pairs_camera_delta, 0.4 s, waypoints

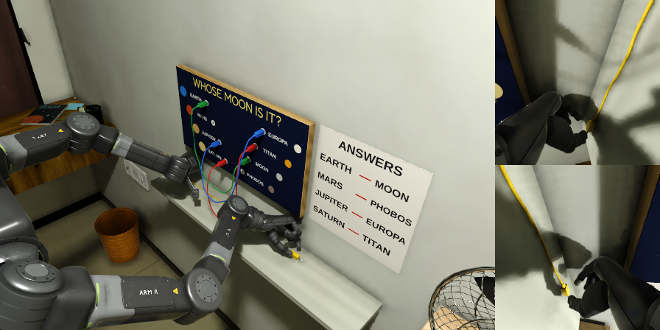R 136 245 1133, 55 84 2, 72 -49 50, 11, tips 15 29 124, 16 65 125, 6 43 74, -10 40 66, -22 40 59. L -229 24 1451, -44 25 86, -72 48 -51, 11, tips 15 -28 124, 15 -66 125, 6 -43 74, -10 -40 66, -22 -40 59. Base. Camera 1695, 0 -82 -57

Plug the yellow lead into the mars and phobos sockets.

R: position x=-1 y=+15 z=+12 rotation rx=-2.6 ry=-2.0 rz=+2.0 grip=+1 thumb thumb_x=+0 thumb_y=+0 thumb_z=+0 index index_x=+0 index_y=+0 index_z=-1 middle middle_x=+0 middle_y=+0 middle_z=+0 ring ring_x=+0 ring_y=+0 ring_z=+0 little little_x=+0 little_y=+0 little_z=+0 | L: position x=+1 y=+17 z=+8 rotation rx=-2.2 ry=-1.2 rz=+1.8 thumb thumb_x=+1 thumb_y=+0 thumb_z=+0 index index_x=+0 index_y=+0 index_z=+0 middle middle_x=+0 middle_y=+0 middle_z=-1 ring ring_x=+0 ring_y=+1 ring_z=-1 little little_x=+0 little_y=+0 little_z=-1 | base forward=+0 left=+0 turn_left=+0.0
